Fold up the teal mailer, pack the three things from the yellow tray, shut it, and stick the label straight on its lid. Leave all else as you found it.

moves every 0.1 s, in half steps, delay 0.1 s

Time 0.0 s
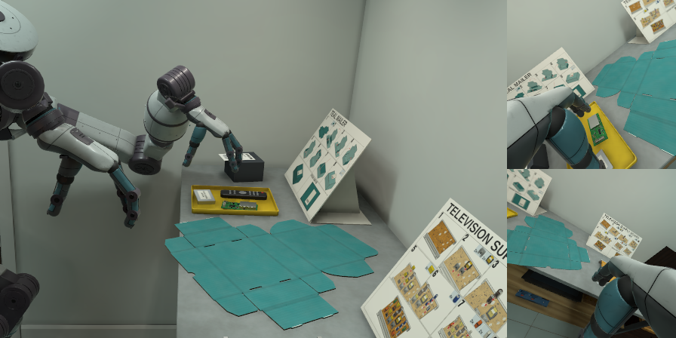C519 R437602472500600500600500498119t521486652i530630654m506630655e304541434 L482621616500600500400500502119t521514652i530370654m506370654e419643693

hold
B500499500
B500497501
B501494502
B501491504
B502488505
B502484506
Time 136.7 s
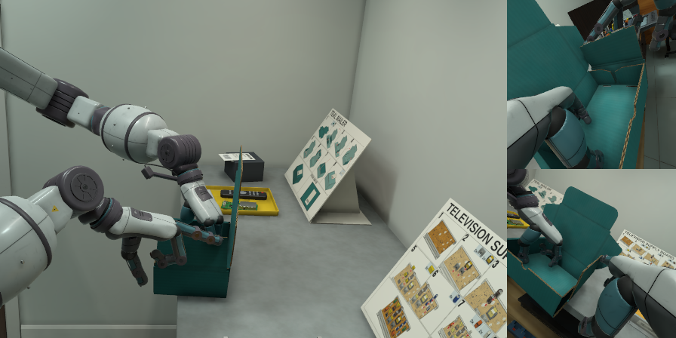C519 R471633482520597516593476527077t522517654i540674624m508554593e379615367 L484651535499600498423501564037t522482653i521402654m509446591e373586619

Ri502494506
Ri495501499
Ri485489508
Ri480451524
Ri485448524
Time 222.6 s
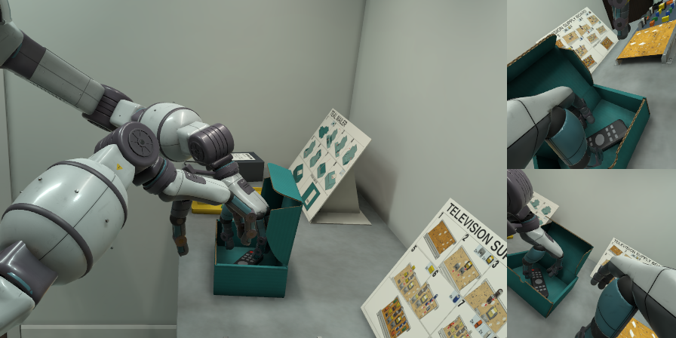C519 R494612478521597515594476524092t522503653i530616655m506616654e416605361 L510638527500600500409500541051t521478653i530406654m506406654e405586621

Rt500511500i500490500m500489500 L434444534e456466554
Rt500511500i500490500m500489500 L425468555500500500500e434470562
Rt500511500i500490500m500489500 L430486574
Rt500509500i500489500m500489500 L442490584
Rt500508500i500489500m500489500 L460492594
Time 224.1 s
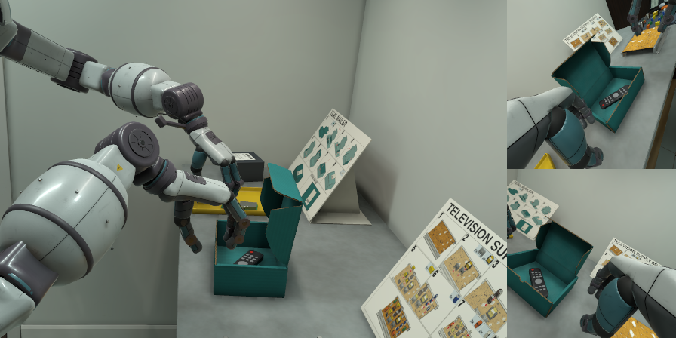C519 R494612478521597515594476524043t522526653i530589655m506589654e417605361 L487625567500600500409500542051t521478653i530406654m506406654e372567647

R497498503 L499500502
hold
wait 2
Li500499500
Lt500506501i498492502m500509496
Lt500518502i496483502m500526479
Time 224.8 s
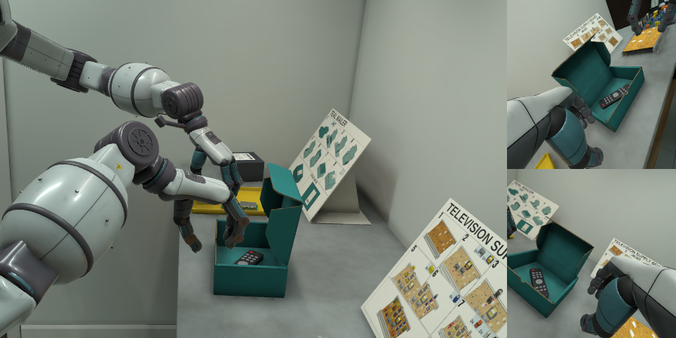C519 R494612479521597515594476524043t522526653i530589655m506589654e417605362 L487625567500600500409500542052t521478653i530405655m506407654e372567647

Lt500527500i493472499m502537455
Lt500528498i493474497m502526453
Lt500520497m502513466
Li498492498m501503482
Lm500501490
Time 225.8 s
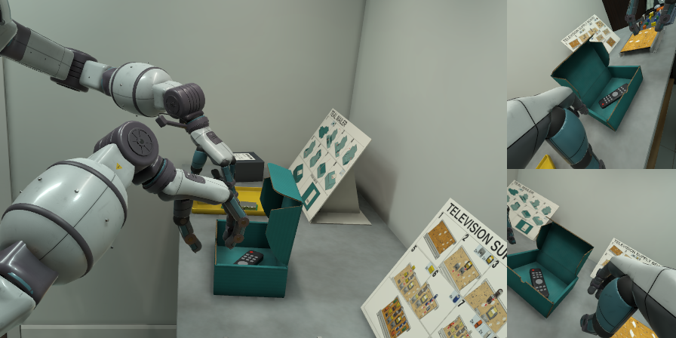C519 R494612479521597515594476524043t522526653i530589655m506589654e417605362 L489625571500600500413500549080t521510653i522375654m508445593e372565648

L526512563497536500500t500489500i500510500
L528510561498536499500t500490500i500510500
L526510560498536499500t500490500i500510500
L526510560500536500500t500490499i500510498
L526512560500536500500t500490495i500511492
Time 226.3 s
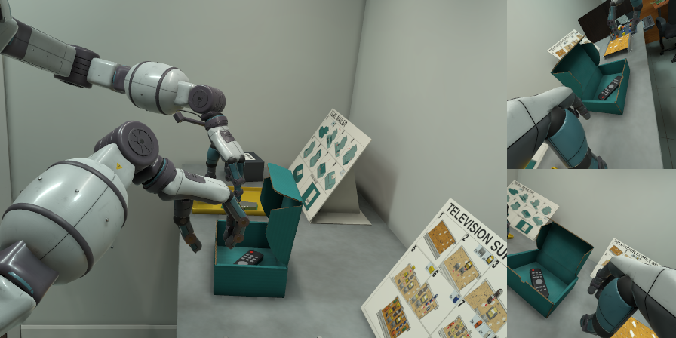C519 R494612479521597515594476524043t522526653i530589655m506589654e417605362 L496628587501600499433502574055t521494654i522391655m508446593e376564647

L528510561500536500500t501490489i501511487
L529510560500536500500t502490484i501505490
L528510561500536500500t502493487i501503492
L526512560500536500500t502495491i502505492
L526512560502536501500t500499497i501503495
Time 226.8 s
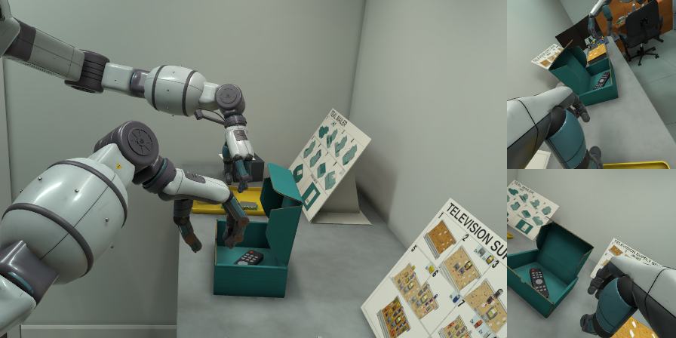C519 R494612479521597514594476524043t522526653i530589655m506589654e417605362 L502631602501600497460503592032t524478637i523405640m508446593e387567642

L526512560502536501500e568494470
L529512560502536501500e573488467
L529512562503536500500i500499500
L528514561503536500500
L522508552503530503500
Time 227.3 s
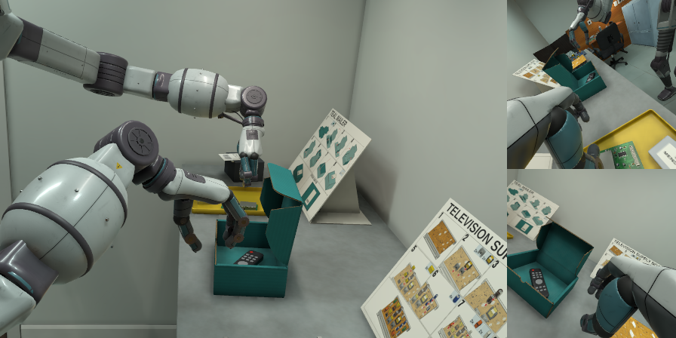C519 R494612479521597514594476524043t522526653i530589655m506589654e417605362 L509634618501600496492504600031t523477635i524407636m508446593e405565633

L513504529503518503500
hold
hold
hold
hold
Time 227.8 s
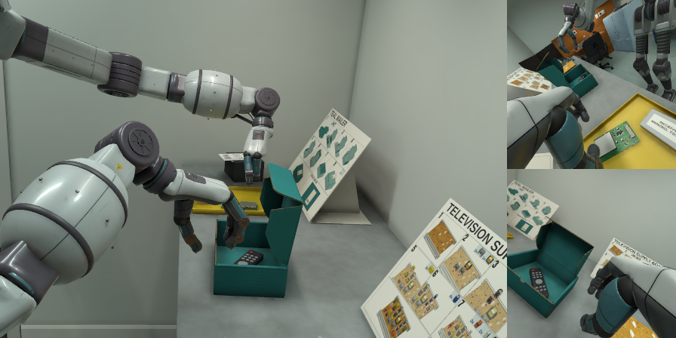C519 R494612479521597515594476524043t522526653i530589655m506589654e417605362 L512635623500600497503503600031t523477635i524407636m508446593e410564630

L503526518510500500500
L506548533518500499500
L505556535521500499500
L503546525516500500500
L501536514508500499500
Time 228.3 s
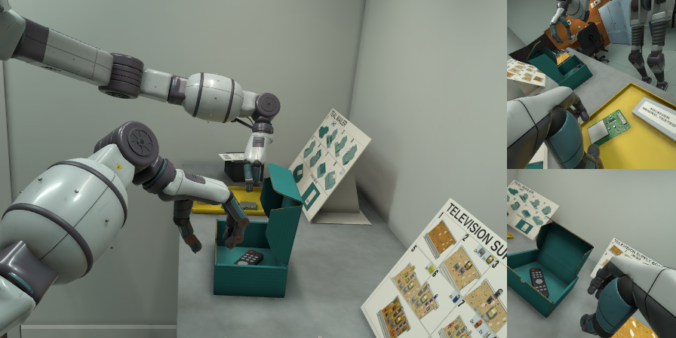C519 R494612479521597515594476524043t522526653i530589655m506589654e417605362 L512644629500600508503492600031t523477635i524407636m508446593e413565627

L501526506
L499514502
L500504500
hold
hold
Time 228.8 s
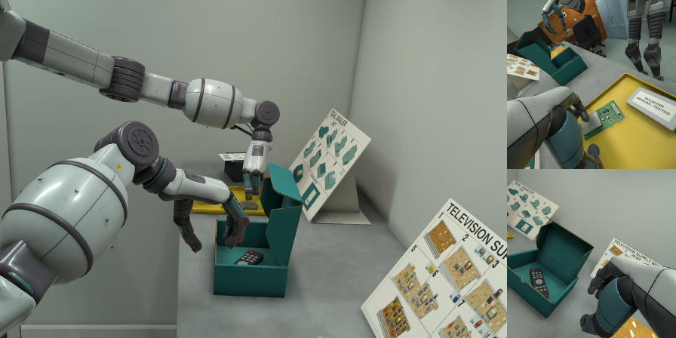C519 R494612479521597515594476524043t522526653i530589655m506589654e417605362 L512648630500599510503490599031t523477635i524407636m508446593e413567626

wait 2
L500504500
L500508500
L500512500
L500512500
L500512500
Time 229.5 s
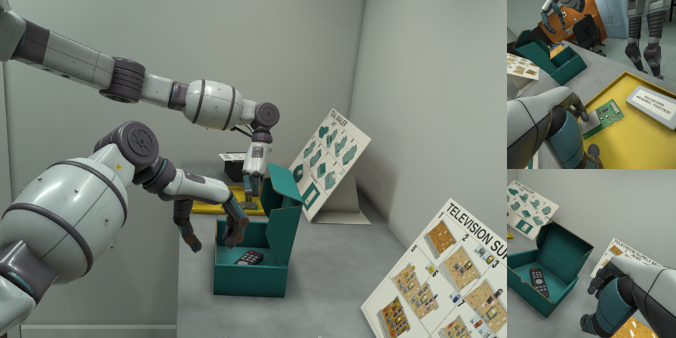C519 R494612479521597515594476524043t522526653i530589655m506589654e417605361 L512650630500599510503490599031t523477635i524407636m508446593e414568626

L500510500
L500510500
L501510498
hold
L500498500
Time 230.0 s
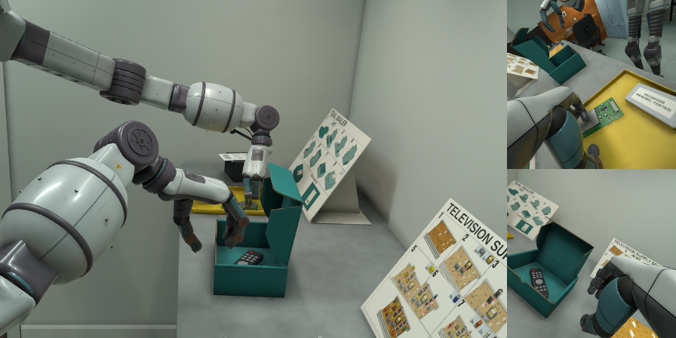C519 R493612479521597515594476524043t522526653i530589655m506589654e417605362 L512652630500600510503490599030t523477635i525408636m508446593e415568624

Li499498502
hold
hold
L500502500
hold
hold
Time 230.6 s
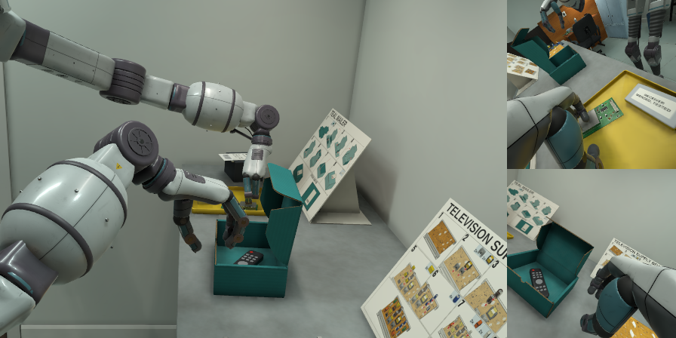C519 R493612479521597515594476524043t522526653i530589655m506589654e417605361 L512651630500599510503490599031t523477635i524407637m508446593e414568625

L500502500500502500500i500500499
hold
L500504500
L501502506
L500502513i500499501
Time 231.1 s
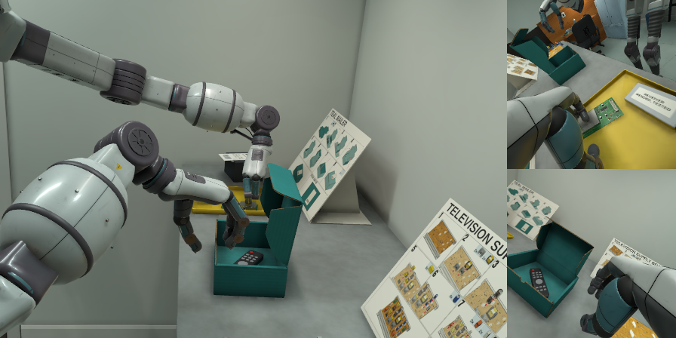C519 R494612479521597515594476524043t522526653i530589655m506589654e417605362 L512652630500600510504490599031t524477635i524407636m508446593e415568624

L501502521
L501502524
L502504520
hold
L500502503
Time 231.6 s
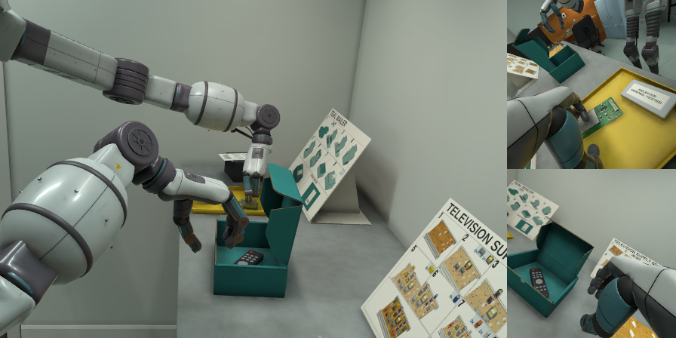C519 R494612479521597515594476524043t522526653i530589655m506589654e417605362 L513652634500600509504491599031t523477635i524406636m508446593e417567623

hold
hold
L500490500
L499480494500500500500
L500470469487500500500
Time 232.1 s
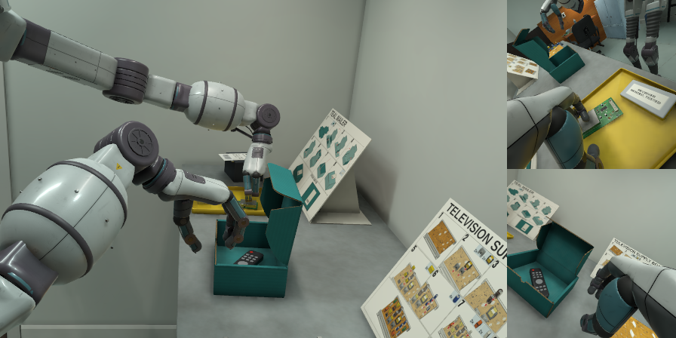C519 R494612479521597515594476524043t522526653i530589655m506589654e417605362 L513650634500600510503490599031t523477635i524406637m508446593e416567624

L496470445477500500500i500501500
L495482455482500501500
L499492482492500501500
hold
hold
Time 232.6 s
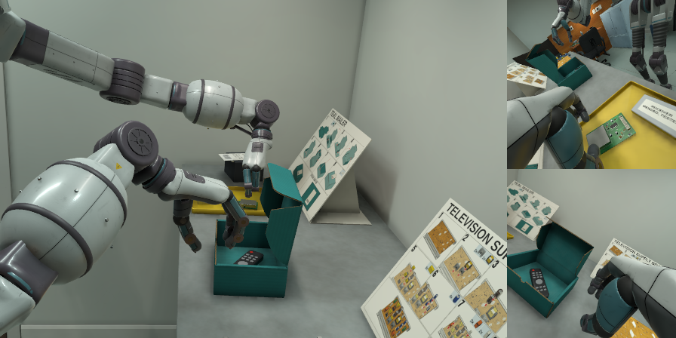C519 R494612479521597515594476524043t522526653i530589655m506589654e417605361 L512645626500600499503501600031t524477635i524407637m508446593e414568625

hold
hold
L497510500500496500500
L497520500500492500500
L497526500
L500522500
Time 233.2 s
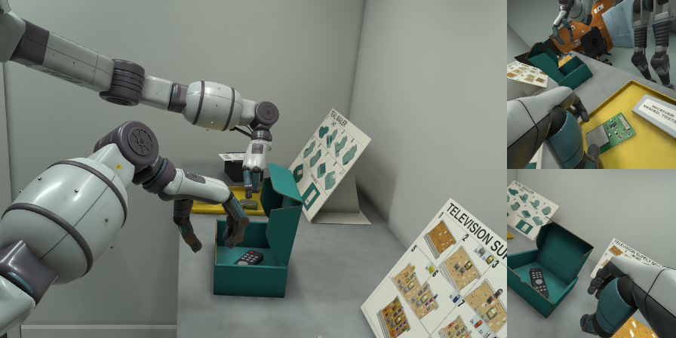C519 R494612479521597515594476524043t522526653i530589655m506589654e417605361 L512648626500600499500501600031t524477635i524407637m508446593e413570625

L501518498
L500516500
L500510500
hold
hold
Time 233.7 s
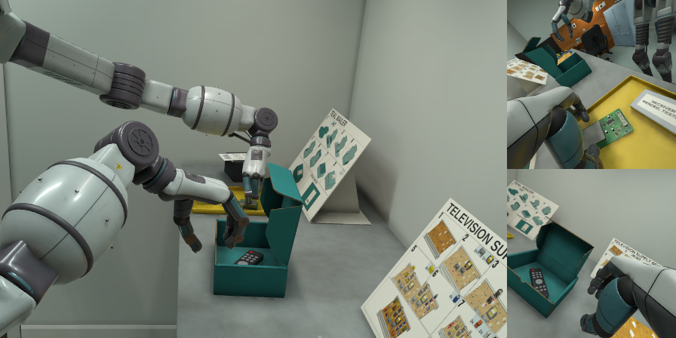C519 R494612479521597515594476524043t522526653i530589655m506589654e417605362 L512652626500600498500502600031t524477635i524407637m508446593e414571623

hold
L500502500
L500506500
L500510500
L500512500
L501512498
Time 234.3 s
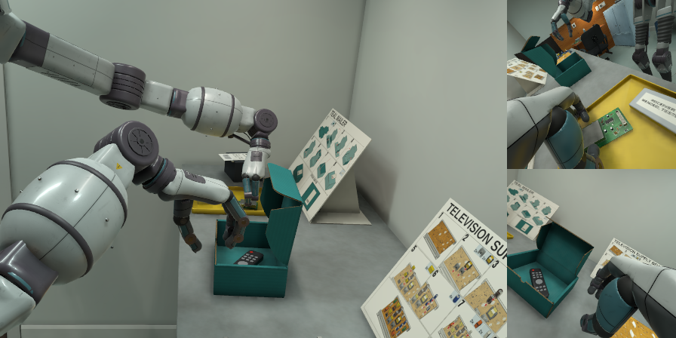C519 R494612479521597515594476524043t522526653i530589655m506589654e417605361 L512653626500600499500501600031t524477635i524407637m508446593e415572622

L501512498
L500512500
L499512502
L500510500
L500500500
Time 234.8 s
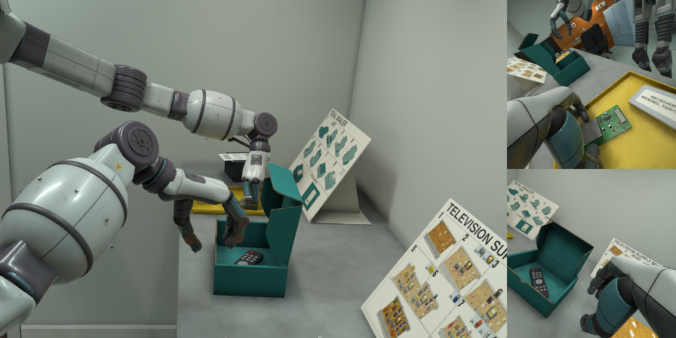C519 R494612479521597515594476524043t522526653i530589655m506589654e417605362 L512656626500600498500502600031t524477635i524407637m508446593e416572621

hold
hold
hold
Li500499500
Lt501500500
Lt501496498i501503498
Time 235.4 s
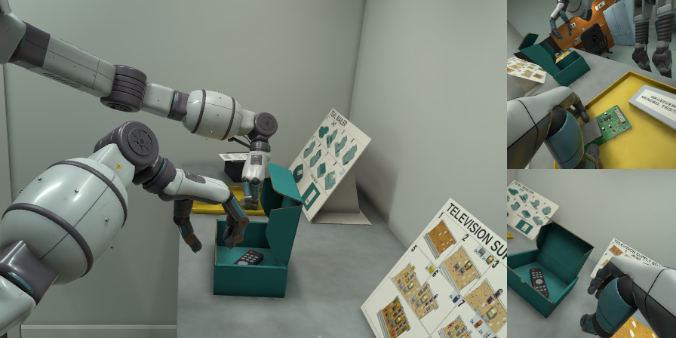C519 R494612479521597515594476524043t522526653i530589655m506589654e417605362 L512656626500600499500501600029t524476634i525407636m508446593e416572621

L500502500t500496499i500504499m500500499
Lt501488498i502511497m500500496
L500502500t501482495i502518494
L500504500t501480494i503520493m500500496
Lm500500496
Lm500500496
Lm500500496
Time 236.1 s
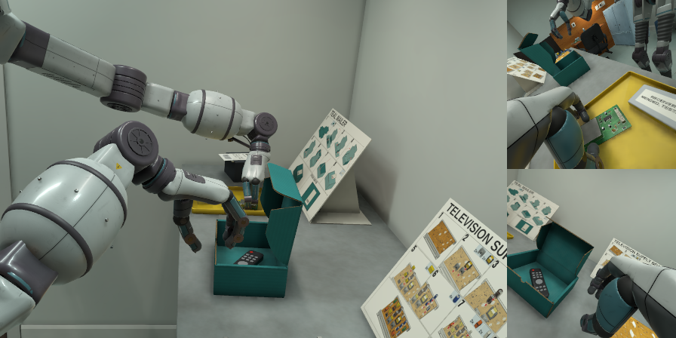C519 R493612479521597515594476524043t522526653i530589655m506589654e417605361 L512656626500600499500501600029t524476635i524407636m508445587e416572621

Lm500500496
hold
Lm500500496
hold
L500502500
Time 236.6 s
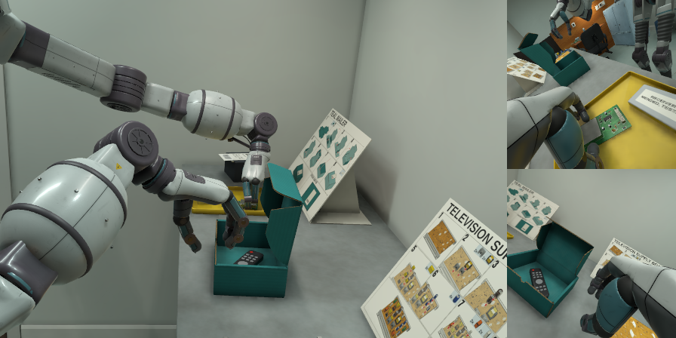C519 R493612479521597515594476524043t522526653i530589655m506589654e417605361 L512656626500600499500501600029t524476635i524407636m509445581e416572621

Lm500499498
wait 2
Lt501483496i503517495
L500504500t501485496i502515495
Lt501487497i502513496
Lt501488497i502512497
Lt501489497i502511497
Lt500490497i501510497
hold
L500502500t500491498
Li501509498
hold
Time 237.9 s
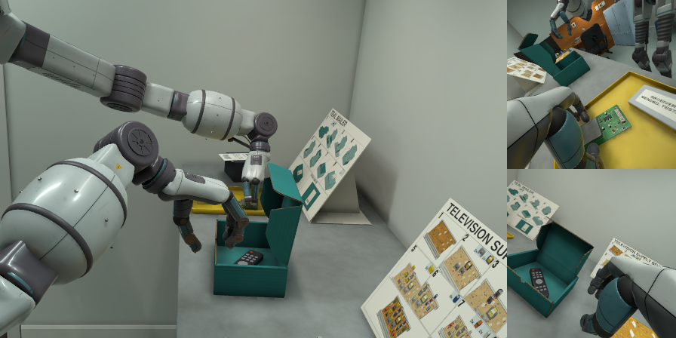C519 R494612479521597515594476524043t522526653i530589655m506589654e417605361 L512656626500600499500501600030t524476635i524407636m508444579e416573621

hold
Lt501486497i502514496m500500501
Lt501480494i503519493
L500504500i503520493
Lm500500499
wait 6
L499502502
hold
hold
hold
Lt501483495i503517494
L500504500t501485496i502515495
Lt501487497i502513496
Lt501488497i502512497
Lt501489497i502511497
Lt500490497i501510497
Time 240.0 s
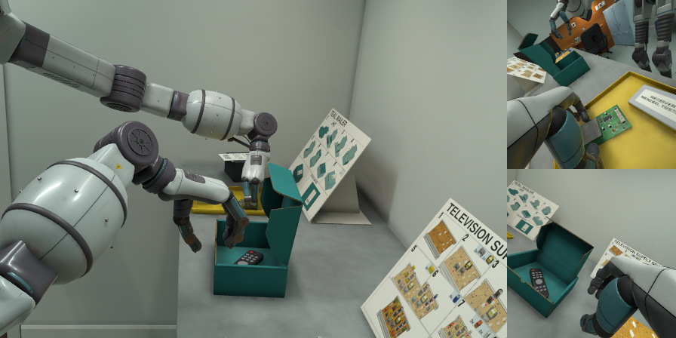C519 R493612479521597515594476524043t522526653i530589655m506589654e417605361 L512656626500600498500502600030t524476635i524407636m509444578e416573621

hold
L500502500t500491498
Li501509498
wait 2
L500500500t500496499i500505499
Lt500501500i500501500
L502498501t500501501i500499501
L502496501t499501502i500499502
L501494498t499501503i499498503
L500494500t499501503m500501506
Lt500501502i500499502m500502509
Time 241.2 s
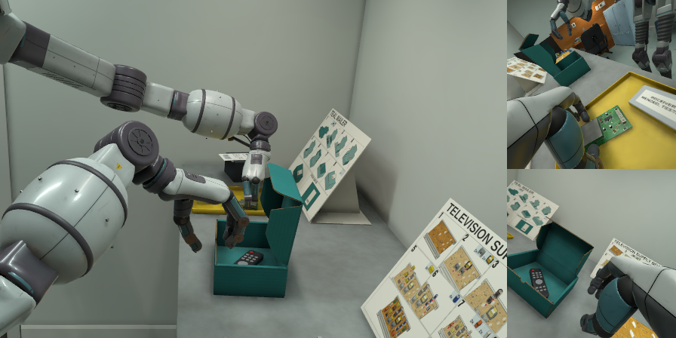C519 R494612479521597515594476524043t522526653i530589655m506589654e417605362 L512655626500600499500501600032t523478637i524406639m509444579e415572622

Lt500501501i500499501m500501510
Lm500500508
Lm500499505
Lt501498496i500501497m500500504
Lt501495495i501504495m500500502
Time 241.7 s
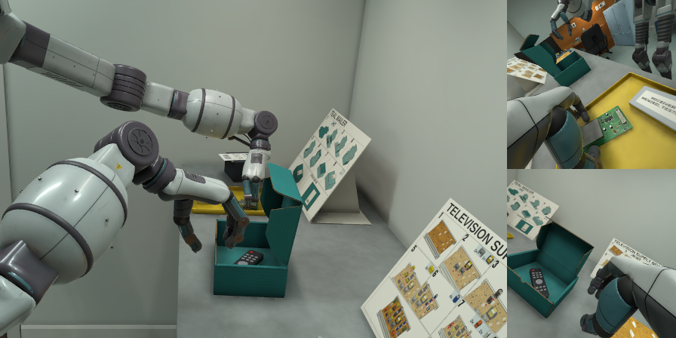C519 R494612479521597515594476524043t522526653i530589655m506589654e417605362 L512654626500600499500501600033t523479639i524405640m508446591e415572622

Li501505495
Lt500500501i500501500
Lt500494499i501507498m500500497
Lt500501499i500501500m500499500
Lt500499499i500503498m500500501
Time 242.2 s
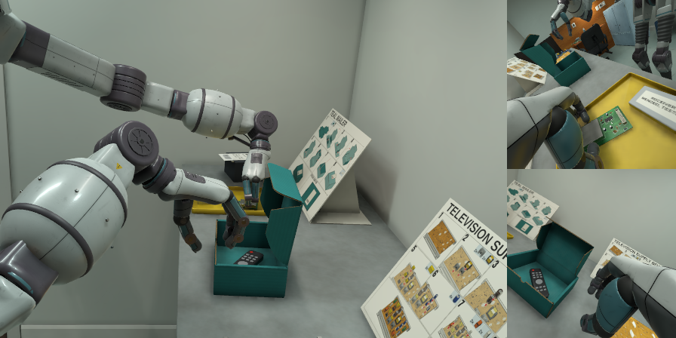C519 R494612479521597515594476524043t522526653i530589655m506589654e417605362 L512654626500600499500501600023t524473635i525412635m508446591e415572622

Lt500502499i499498500
Li500499500
hold
hold
Li500499500
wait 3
L500502500
L500504500
hold
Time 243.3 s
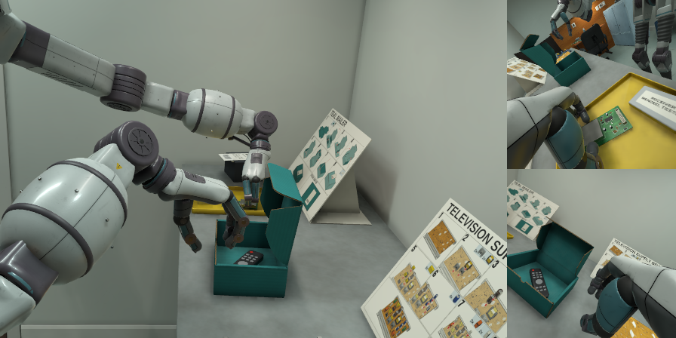C519 R494612479521597515594476524043t522526653i530589655m506589654e417605362 L512655626500600499500501600026t524474633i525410635m508446593e416572621

L500504500
L500504500
hold
hold
hold
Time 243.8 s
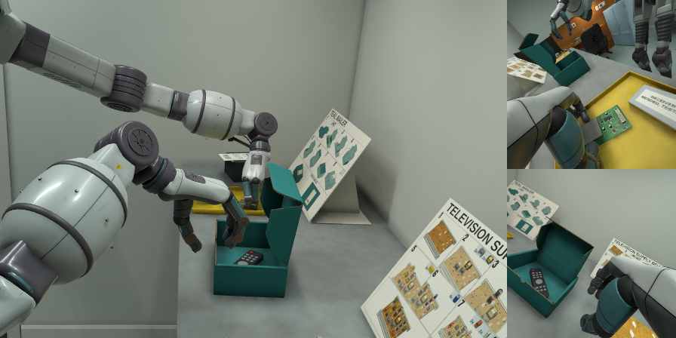C519 R494612479521597515594476524043t522526653i530589655m506589654e417605362 L512655626500600499500501600025t524474633i525410635m508446593e416572621

L500502500
L500504500
hold
L500504500i500500501
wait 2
Lt500497500i500502501
Lt500495500i500504501
hold
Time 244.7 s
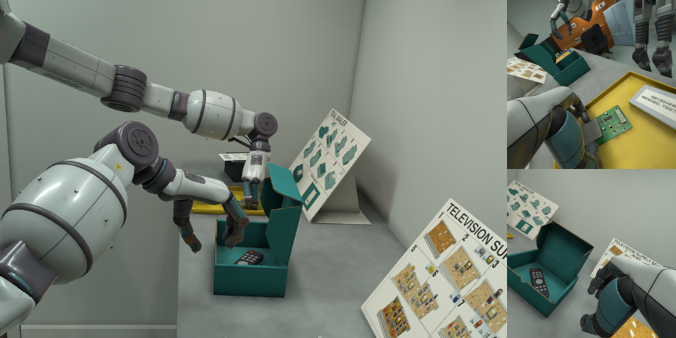C519 R493612479521597515594476524043t522526653i530589655m506589654e417605361 L512655626500600498500502600023t524472633i525412635m508446593e416573621

Lt500501500i500505500
Li500500501
L500502500t500498499i500502499m500500499
Lt501493498i501504498m500501496
L499504502t501491498i501507498
Lm500500496
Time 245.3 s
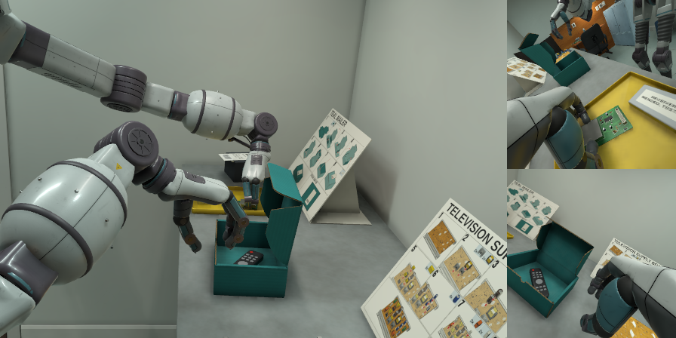C519 R494612479521597515594476524043t522526653i530589655m506589654e417605362 L512656626500600498500502600020t524471633i525415634m508446591e416573621

L500502500t501492498i501508498m500500496
Lm500500496
Lm500500496
Lm500500496
hold
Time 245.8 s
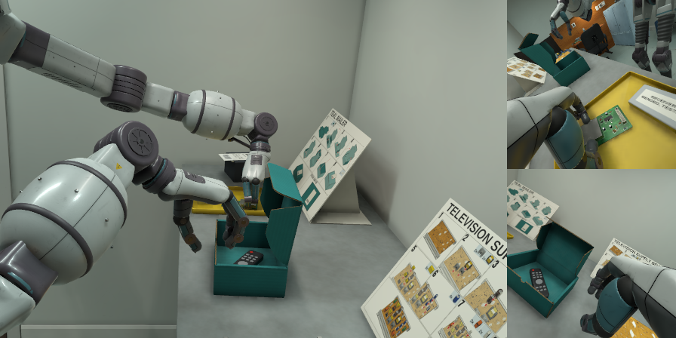C519 R494612479521597515594476524043t522526653i530589655m506589654e417605362 L512655626500600498500502600019t524470633i525415635m509446585e416573621

Lm500500496
hold
hold
L500490500m500498498
L500474500
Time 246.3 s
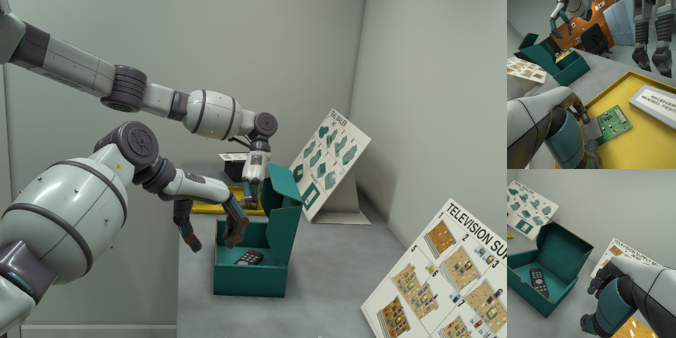C519 R494612479521597515594476524043t522526653i530589655m506589654e417605361 L512655626500600499500501600019t524470633i525415635m509446580e416573621

L500448500
L498430499
L493426487500494500500
L487436471499488502500
L477458445499476502500e430502549
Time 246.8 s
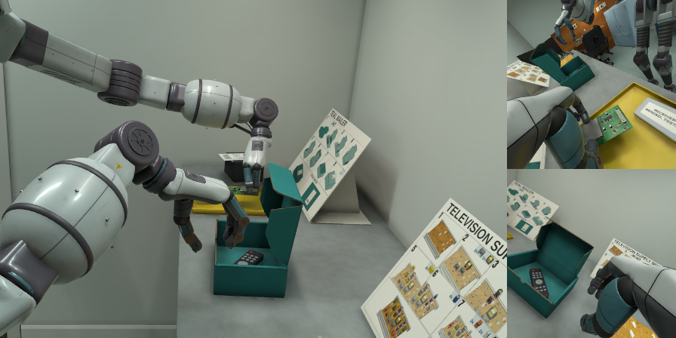C519 R494612479521597515594476524043t522526653i530589655m506589654e417605361 L511641624500600499497501600020t524470633i525415635m509444579e408569629

L469474424497468500500e413508550
L462482410497464500500
L462480410497462497500
L463480409497462497500
L463484409496462499500
